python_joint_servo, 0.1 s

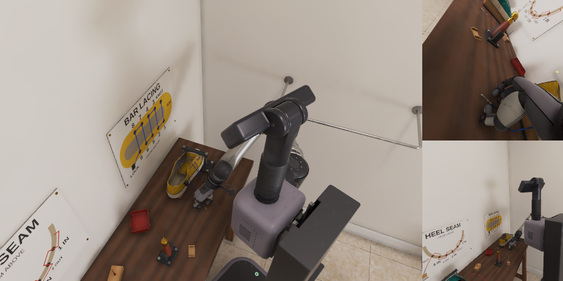R joints 97 48 45 130 43 23 -147, 327 -19 -1, 0 0 -100, 29 96 0, 12, tips 14 22 90, 14 58 92, 5 36 62, -8 34 56. Torso joints 746. Base. Camera -161 426 1098, 48 -49 -73, -71 -71 0
arm.servo_j([1.700, 0.830, 0.781, 2.270, 0.742, 0.399, -2.564])
arm.gripper.move(0.012)
arm.move_thumb(0.014, 0.022, 0.090)
arm.move_index(0.014, 0.058, 0.092)
arm.move_middle(0.005, 0.036, 0.062)
arm.move_ring(-0.008, 0.034, 0.056)
torso.move(0.746)
base.move(0.000, 0.000, 0.000)

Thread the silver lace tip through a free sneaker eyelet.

arm.servo_j([1.722, 0.819, 0.766, 2.256, 0.766, 0.380, -2.574])
arm.gripper.move(0.013)
arm.move_index(0.014, 0.058, 0.091)
arm.move_middle(0.005, 0.037, 0.062)
